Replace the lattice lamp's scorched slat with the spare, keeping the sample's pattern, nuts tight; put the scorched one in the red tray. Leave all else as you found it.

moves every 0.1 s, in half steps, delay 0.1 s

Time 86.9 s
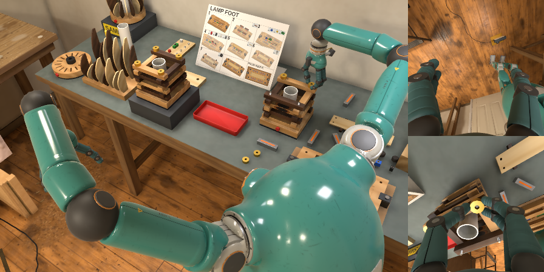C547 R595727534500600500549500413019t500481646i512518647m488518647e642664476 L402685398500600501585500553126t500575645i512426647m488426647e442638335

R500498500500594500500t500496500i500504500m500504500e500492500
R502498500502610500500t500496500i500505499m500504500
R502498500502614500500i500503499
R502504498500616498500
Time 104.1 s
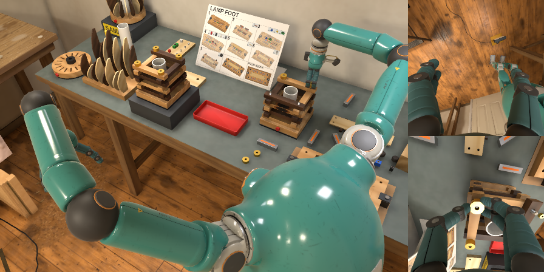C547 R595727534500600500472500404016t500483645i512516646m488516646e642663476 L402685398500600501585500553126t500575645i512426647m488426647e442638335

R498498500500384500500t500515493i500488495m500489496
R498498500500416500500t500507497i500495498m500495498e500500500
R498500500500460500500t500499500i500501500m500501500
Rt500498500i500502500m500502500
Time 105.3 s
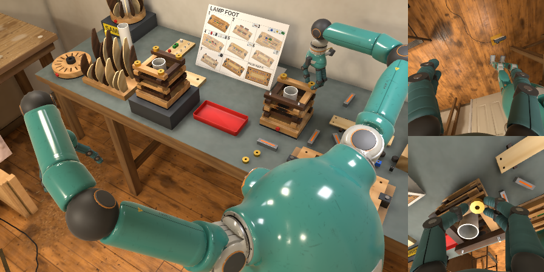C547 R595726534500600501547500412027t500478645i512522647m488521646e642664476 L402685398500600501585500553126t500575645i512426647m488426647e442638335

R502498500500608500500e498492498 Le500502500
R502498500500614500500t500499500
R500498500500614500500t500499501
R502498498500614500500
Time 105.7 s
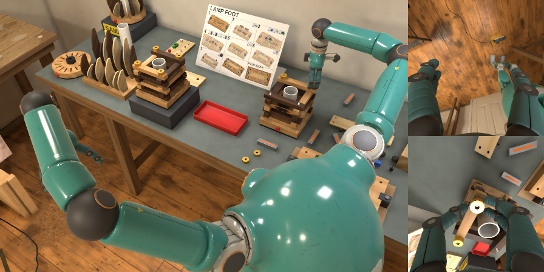C547 R595726534500600500477500403029t500477645i512523647m488523646e641663476 L402685398500600501585500553126t500575645i512426647m488426647e442638335

R502500498500616500500e498496498
R502500498500614498500
R500500500500616498500
R500500500500616500500e498496498
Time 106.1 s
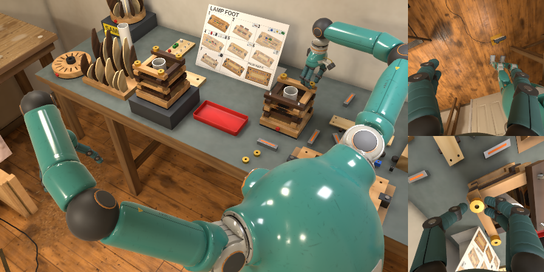C547 R595726534500600500412500453030t500476646i512523647m488523646e642662476 L402685398500600501585500553126t500575645i512426647m488426647e442638335

R500500498502616500500
R500500498502614500500
R500500498500616500500
R498500500500616500500e496494498
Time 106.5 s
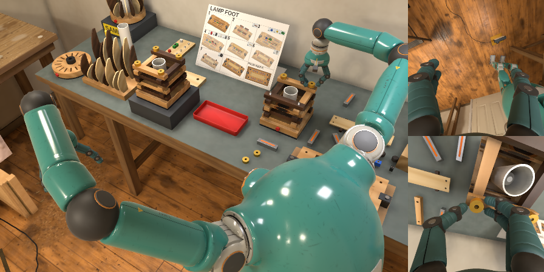C547 R596726534500600501407500536030t500476646i512523647m488523646e642662475 L402685398500600501585500553126t500575645i512426647m488426647e442638335

R498500500500614498500
R498500500500614498500
R500500500500616500500e498494498
R500500500502616500500
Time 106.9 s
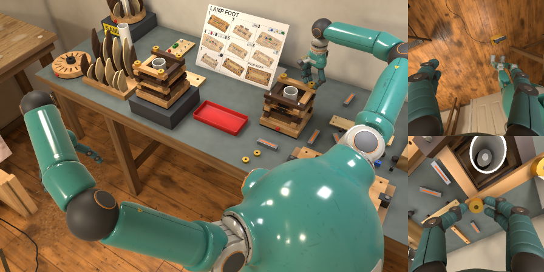C547 R595726534500600500466500594030t500476646i512523647m488523646e641661475 L402685398500600501585500553126t500575645i512426647m488426647e442638335

R498498500502616500500
R498502500500614500500
R498500500500614500500e494492497
R498502500500614500500
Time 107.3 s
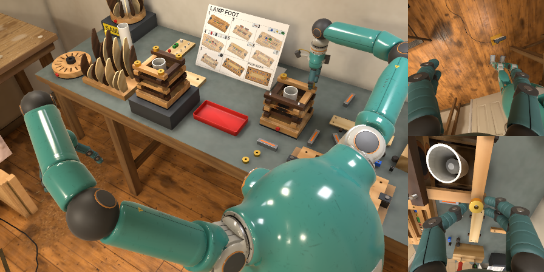C547 R595726534500600500549500587030t500476646i512523647m488523646e641660475 L402685398500600501585500553126t500575645i512426647m488426647e443638335

R498502502500614500500
R500502502500614500500t500502500i500498500m500499500
R502502502500586498500t500511500i500490500m500491500
R502502500500546498500t500512500i500488500m500489500
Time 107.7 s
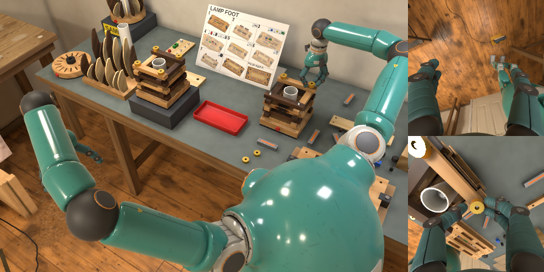C547 R595726534499600500598501520029t500476646i512523647m488523646e640659475 L402685398500600501585500553126t500575645i512426647m488426647e442638335

Rt500502499i500499500m500498500
R500500500500498500500t500506496i500498498m500496498
R500502500500462500500t500513493i500492496m500491496e500498498
R500500500500418502500t500519491i500487494m500487494
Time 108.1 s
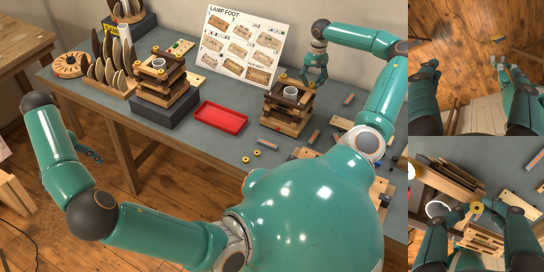C547 R595727534500600500600500501019t500481646i512517647m488518647e640659475 L402685398500600501585500553126t500575645i512426647m488426647e442638335

R500498498500392502500i500488495m500487495
R502498498500384500500i500488496m500486495e502500498
R502498500500384500500
R502498500500382500500
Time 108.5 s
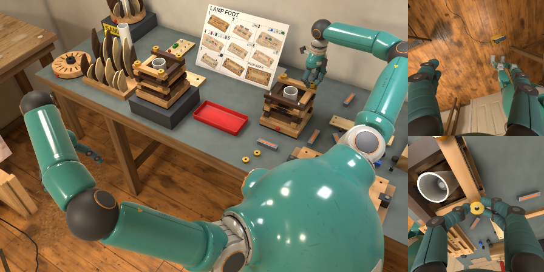C547 R595727534500600500575500566016t500483645i512515645m488517646e641660475 L402685398500600501585500553126t500575645i512426647m488426647e442638335

R502498500500382502500
R502498500498384502500e500502500
R502498500500384500500
R502498502500384500500
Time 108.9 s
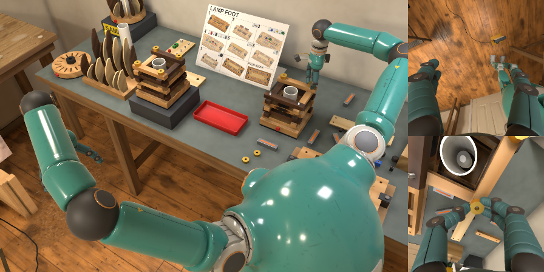C547 R595727533500600500498500600016t500483645i512515646m488517646e641661475 L402685398500600501585500553126t500575645i512426647m488426647e443638335

R502498502500382500500
R502498502500382500500e498500500
R502498502500382500500
R500498504498384500500
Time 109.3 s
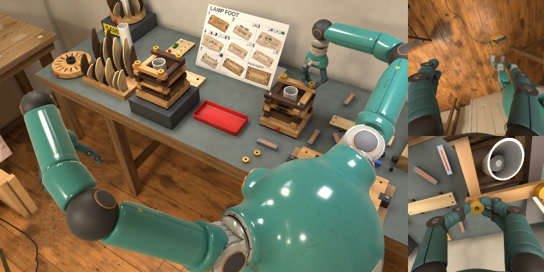C547 R595727533500600500422500562016t500483645i512515646m488517646e642661475 L402685398500600501585500553126t500575645i512426647m488426647e443638335

R500498504498384500500
R500498504500384502500e498500500
R500498504500382502500
R498498504500382500500
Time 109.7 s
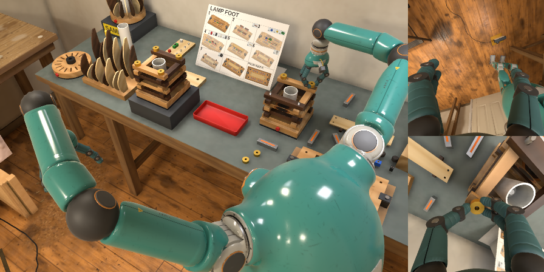C547 R596727534500600500402500481016t500483645i512515646m488517646e642662476 L402685398500600501585500553126t500575645i512426647m488426647e442638335

R498498502500382500500
R498498502500384500500e498498498
R498498502500384502500
R498498502500384500500
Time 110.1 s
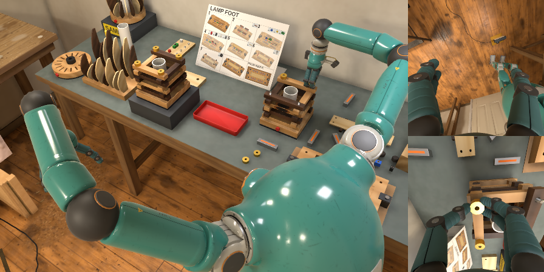C547 R595727534500600500452500412016t500483644i512515646m488517646e642663476 L402685398500600501585500553126t500575645i512426647m488426647e442638335

R498500500500382500500
R498500500500384500500
R498498500500418500500e496500500
R500494500500466500500
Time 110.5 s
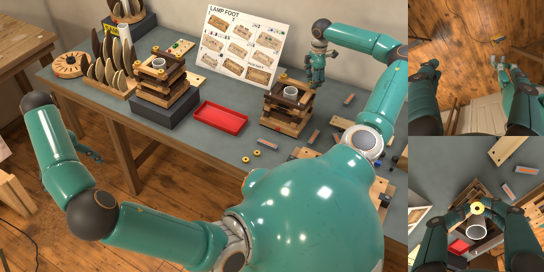C547 R595726534500600500536500407016t500483644i512515646m488517646e642664476 L402685398500600501585500553126t500575645i512426647m488426647e442638335

R500494500500492500500
hold
hold
R500484500
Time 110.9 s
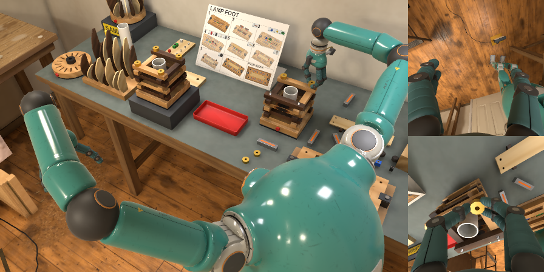C547 R595726534500600500550500413016t500483644i512515646m488517646e642663476 L402685398500600501585500553126t500575645i512426647m488426647e443638335

R500468500
R504458500500502500500
R512460503500508500500t500517493i500488495m500486494
R527470511500528500500
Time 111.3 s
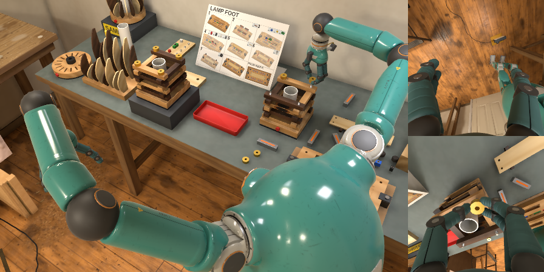C547 R595720534500600500549500413016t500483644i512515646m488517646e642662476 L402685398500600501585500553126t500575645i512426647m488426647e443638335

R541482515500548500500
R548492518500574500500
R550496518500594500500e505496493
R548500518500602500500
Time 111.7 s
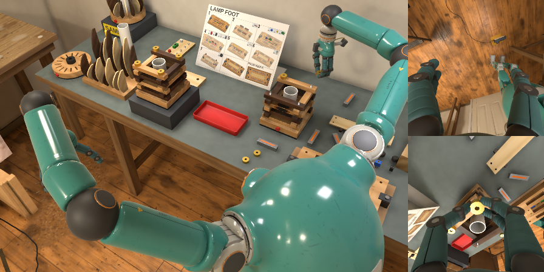C547 R603715537500600500516500401016t500483644i512515646m488517646e643662474 L402685398500600501585500553126t500575645i512426647m488426647e443638335

R546504518500604498500
R548514516500608498500
R542524515502608498500
R535534512502606498500
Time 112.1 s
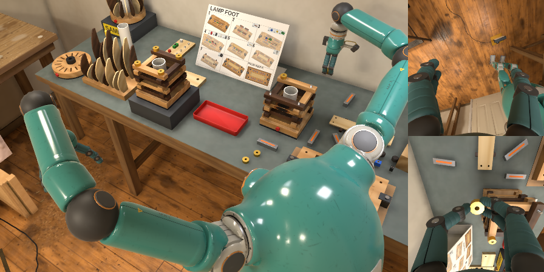C547 R613717541500600500442500419016t500483644i512515646m488517646e645663474 L402685398500600501585500553126t500575645i512426647m488426647e442638335

R527540509500606500500e502504498
R517546506500608500500e500502500
R509548505502608500500
R504554500500606500500
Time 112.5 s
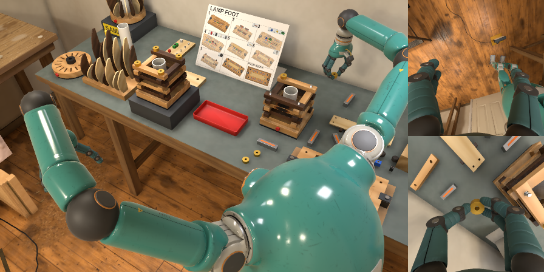C547 R620725543500600500401500485016t500483644i512515646m488517646e646664473 L402685398500600501585500553126t500575645i512426647m488426647e442638335

R502552500500608500500
R500550500502608498500
R500552500502608498500e493506505
R500552498500606500500e493504507
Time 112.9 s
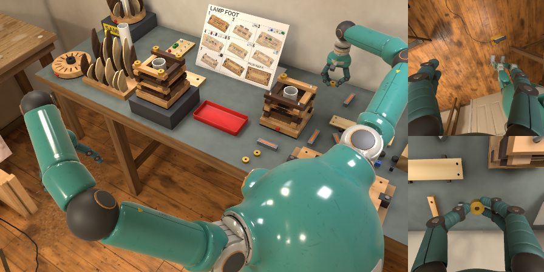C547 R620737544500600500421500561016t500483644i512515646m488517646e646666474 L402685398500600501585500553126t500575645i512426647m488426647e442638335

R500550500502606500500e493506507
R500552500502608500500e493508509
R500552500500608500500e491510509
R500552498500600500500e491512511
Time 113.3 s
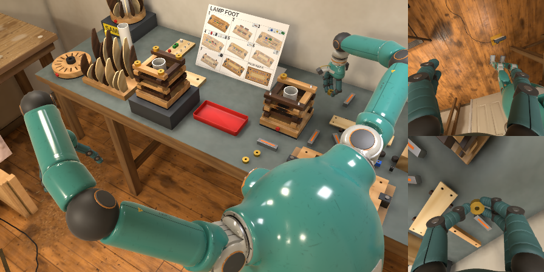C547 R620748544500600500488500599016t500483644i512515646m488517646e644668476 L402685398500600501585500553126t500575645i512426647m488426647e443638335

R500550500502586500500e488510513
R500550500502562500500
R500550500500538500500
R500548498500518500500e495524511
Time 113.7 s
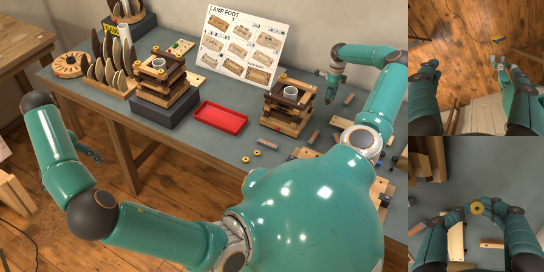C547 R620759544500600500549500587016t500483644i512515646m488517646e641670479 L402685398500600501585500553126t500575645i512426647m488426647e443637335

R500540500
R502530500
R500518500500500500500
R498508500t500516494
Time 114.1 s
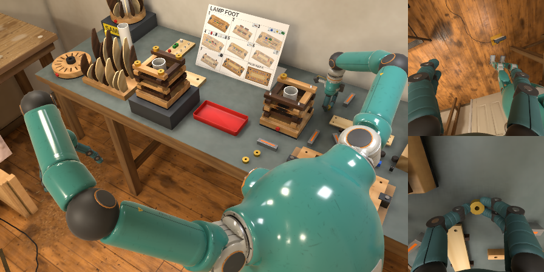C547 R620768544500600500556500583016t500483644i512515646m488517646e640674481 L402685398500600501585500553126t500575645i512426647m488426647e443638335

hold
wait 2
Rt500508497i500494498m500492497
Rt500500499i500499500m500499500
Rt500498500i500501500m500501500
